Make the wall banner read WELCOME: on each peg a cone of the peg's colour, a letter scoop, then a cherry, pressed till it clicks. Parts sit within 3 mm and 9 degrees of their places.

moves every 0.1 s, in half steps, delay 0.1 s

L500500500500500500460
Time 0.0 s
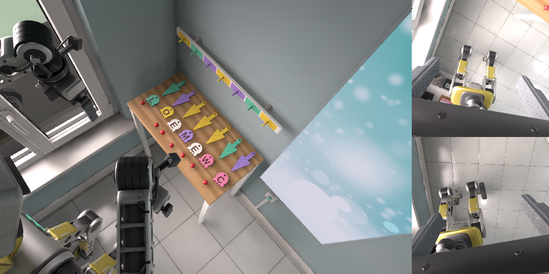C564 R480672285500600500583500444110e483639217 L431653340500600500583500444110e371633318

L505508504497490495460
L512518508493472484460e468500528
L522530511484452473461e447506550
L531540510473434464500e430512561
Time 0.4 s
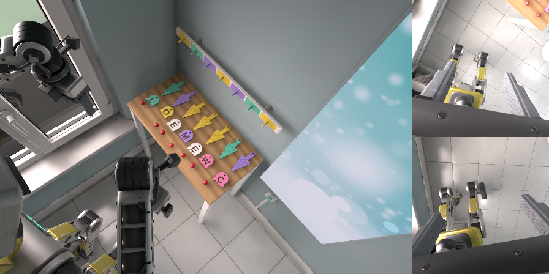C564 R480672285500600500583500444110e483639217 L433655341508600497589491456052e368633321

L536544504463422460500e423520566
L535538499453420463500e423522556
L535530496448424466500e430522542
L535526496442426469500e436528540
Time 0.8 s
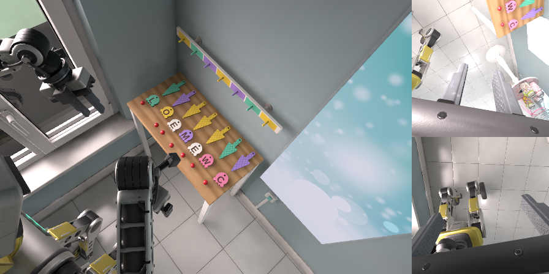C564 R480672285500600500583500444110e483639217 L440664342540590482591462516036e353636333

L532520496437426472500
L530514499434428475500
L527510502434432478500e455508504
L525510508430434480500e460502497
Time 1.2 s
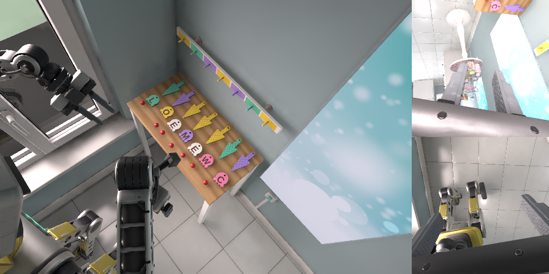C564 R480672285500600500583500444110e483639217 L447668341568569475559469575036e341641340

L521512513428434483500
L517512517426436484500
L514514520427438487500
L512518523425438489500
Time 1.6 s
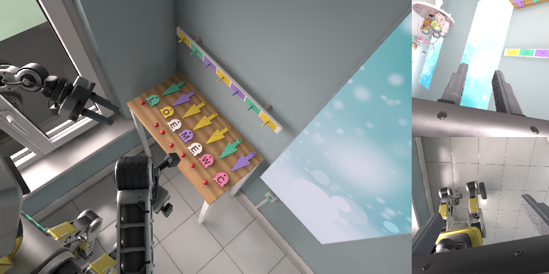C564 R480672285500600500583500444110e483639217 L451671344586547482514513598036e333642340

L508526525424438490500
L501532527423440492500
L495538527424440493500
L491544529423438495500
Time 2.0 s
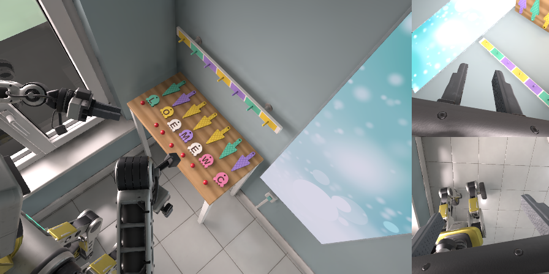C564 R480672285500600500583500444110e483639217 L452677349594535500476565572036e331641338

L486552525423438497500
L480558523425438499500
L476564519426438500500e511498499
L470570514426436500500e505516522
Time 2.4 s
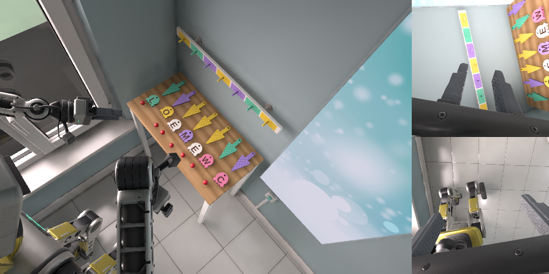C564 R480672285500600500583500444110e483639217 L448688355589540522458590510036e333639335

L464578506428434504500e502536544
L459580496428432507500e502554559
L452580485431432510500e509554555
L447578476433430514500e519526530
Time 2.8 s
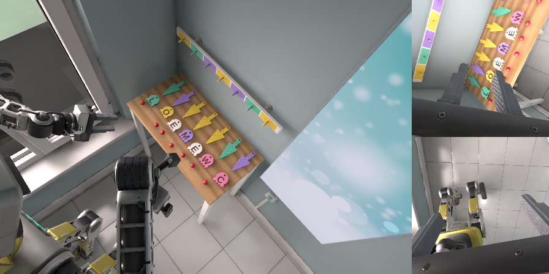C564 R480672285500600500583500444110e483639217 L440705355572559536467576444036e334646343

L446572464435430518500e529500506
L445564453436430519500e531488495
L443550443437430525500
L442534432436432529500
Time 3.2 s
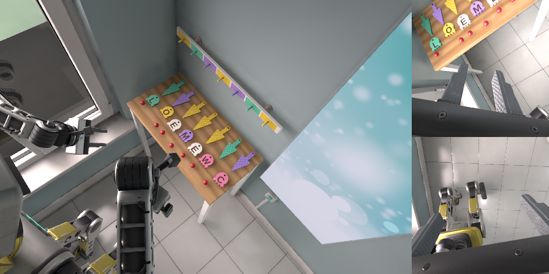C564 R480672285500600500583500444110e483639217 L429720346544584533501536407036e339648347

L446516425433438532500
L449496425432444534500
L458482438437458530500e497516513
L470478458449472522500
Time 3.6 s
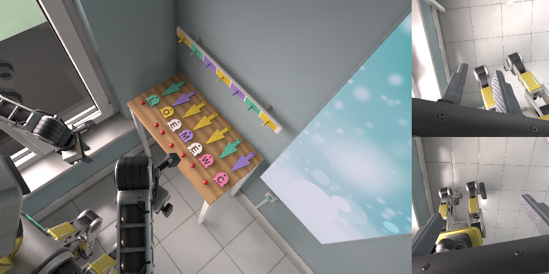C564 R480672285500600500583500444110e483639217 L417722331513599500540495408036e342649348

L483482480468484512500
L492492493
L498498499496500502500
hold
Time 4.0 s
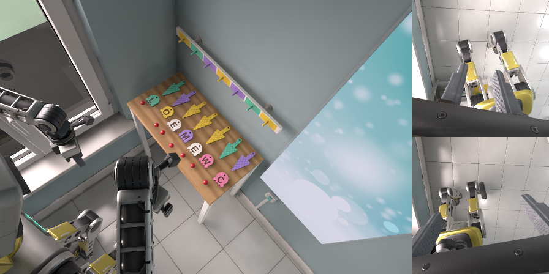C564 R480672285500600500583500444110e483639217 L414719327506598482550481415036e341652350

hold
B500500496
B500500487
B500500473
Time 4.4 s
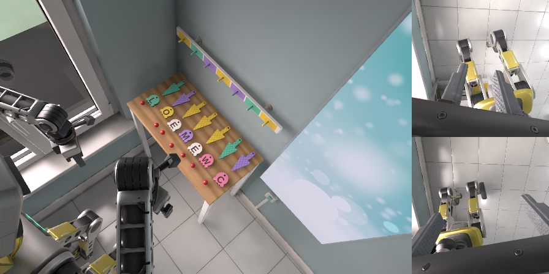C564 R480672285500600500582500443110e483639216 L414719327506598481549481415036e341652350

R501500498 L503500500 B500500460
B499500448
L501500498 B499500439
R499500497 B499500431
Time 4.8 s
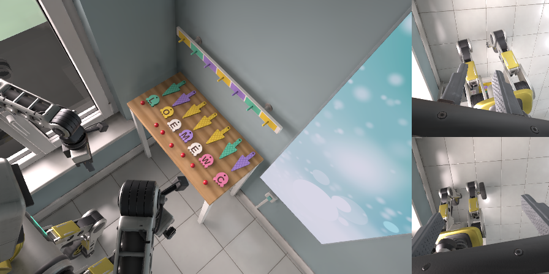C564 R484672272500600500574500433110e478639206 L424719322503598481537481409036e353652354

B500500427
B500500425
B500500425
L500500500 B499500428
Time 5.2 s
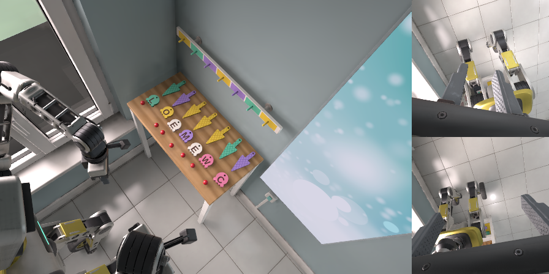C564 R486672249500600500558500418110e467639186 L439719312499598480517481403036e376652359

B499500434
B499500442
B500500451
B500500463
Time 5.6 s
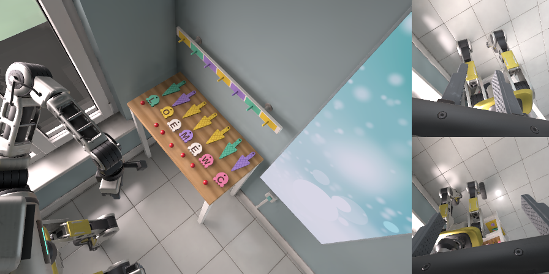C564 R484672230500600500541500409110e452639171 L449719300495598481498481402036e397652358

B500500476
R500500502 B500500490
L498500502 B505500500
R502500502 B515500507
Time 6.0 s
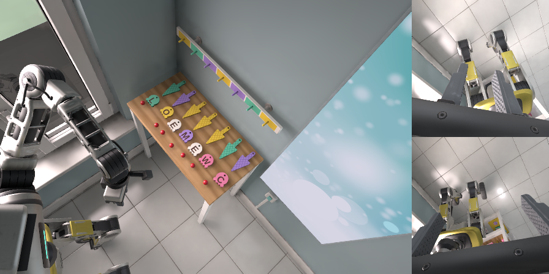C564 R482672224500600500536500407110e446639166 L452719296494598481492481402036e406652357

B528500512
R506502503 L506502503500500500500 B540501516
B549501520
B556501523
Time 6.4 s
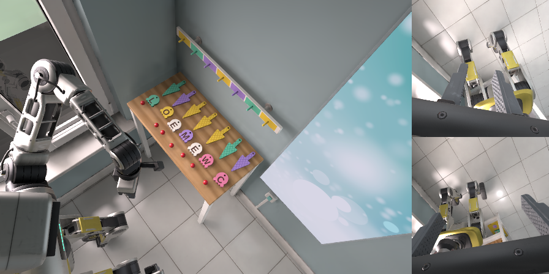C564 R496672233500600500539500408110e458639172 L463719304495598481496481402036e412652362

B562501525
B565502527
B566502527
R500500502 B564502527
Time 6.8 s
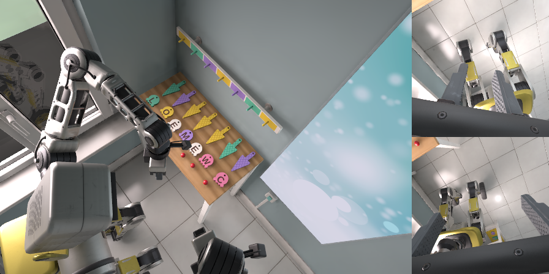C564 R522672252500600500546500411110e488639188 L483719320496598481504481402036e428652373

L498500500 B560501525
B554501522
B546501519
B537501515
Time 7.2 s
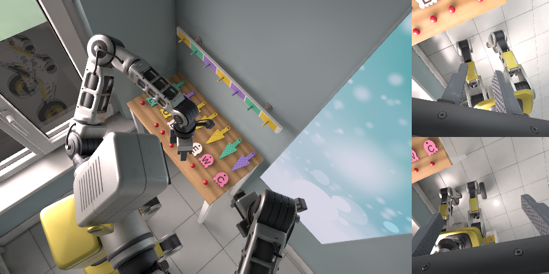C564 R544672272500600500552500415110e516639206 L501719337498598481511481402036e442652387

B526500511
B513500506
L499498497
hold
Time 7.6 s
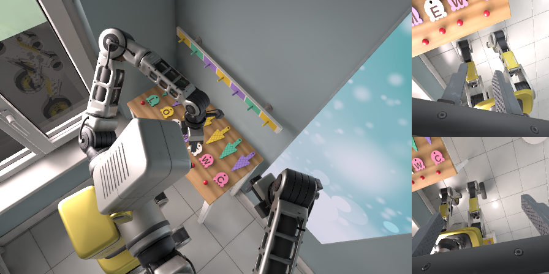C564 R553672280500600500555500416110e529639216 L507719344498598480513481403036e449652393

hold
hold
hold
hold
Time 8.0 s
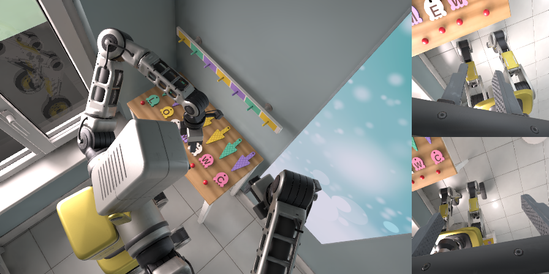C564 R552672280500600500555500416110e528639215 L507719343498598481513481403036e448652393

hold
R500506500 L500506500
R500516500e500514500 L500516500e500516500
R500526500e499528502 L500526500e500528500
R500534500e499538502 L500534500e498538499
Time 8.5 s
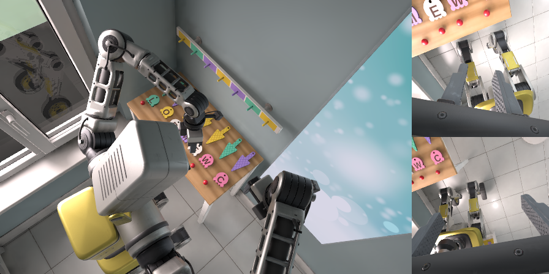C564 R552674280500600500555500416110e528640215 L507721343498598481513481403036e449653393

R500542500e500542500 L500542500e500542500
R500552500e501546498 L500552500e502546501
R500554500e501546496 L500554500e502546501
R500546500e501544498 L500546500e502544501
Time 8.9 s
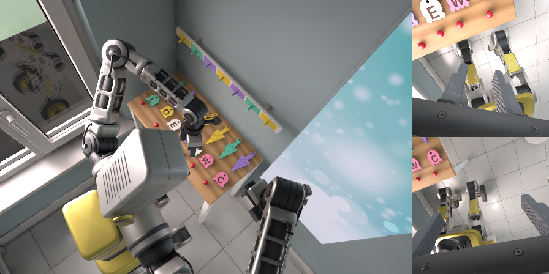C564 R552684280500600500555500416110e528649215 L507731343498598481513481403036e449662393

R500540500e500542500 L500542500e500542500
R500540500e500542500 L500542500e500542500
R500544500e500542500 L500542500e500542500
R500542500e500542500 L500540500e500542500
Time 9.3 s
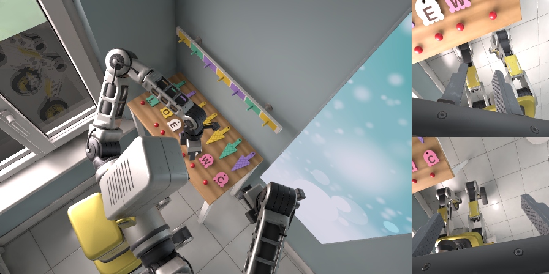C564 R552694280500600500555500416110e529659215 L507741343498598481513481403036e449671393

R500540500e500542500 L500540500e500542500
R500542500e500542500 L500542500e500542500
R500540500e500542500 L500540500e500542500
R500540500e500542500 L500540500e500542500
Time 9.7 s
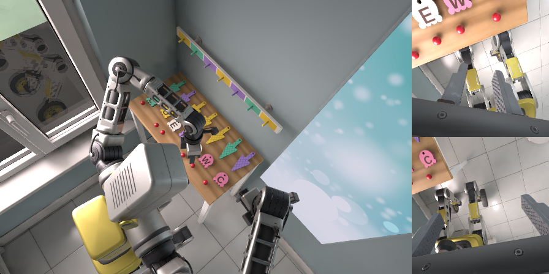C564 R552703280500600500555500416110e529668215 L507750343498598481513481403036e449680393

R500540500e500542500 L500542500e500542500
R500542500e500542500 L500542500e500542500
R500542500e500542500 L500542500e500542500
R500542500e500542500 L500542500e500542500
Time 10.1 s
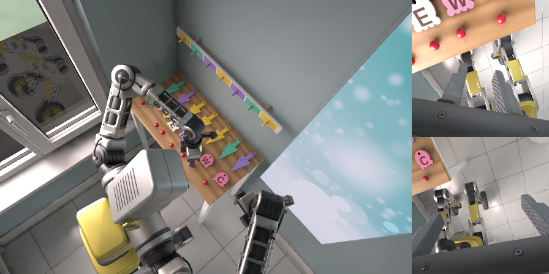C564 R552712280500600500555500416110e529677215 L507759343498598481513481403036e449690393

R500542500e500542500 L500540500e498542499
R500542500e500542500 L500542500e498542499
R500540500e500542500 L500540500e498542499
R500536500e497540501 L500536500e498540499
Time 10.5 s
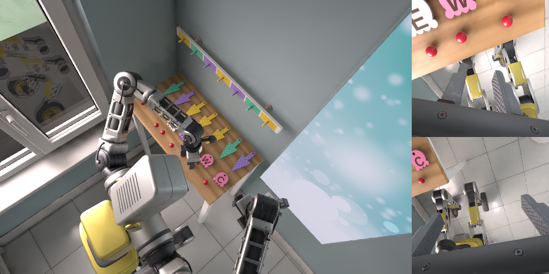C564 R552721280500600500555500416110e529686215 L507768343498598481513481403036e449699393

R500526500e497534503 L500526500e496534499
R500516500e499522502 L500516500e498522499
hold
R500502500
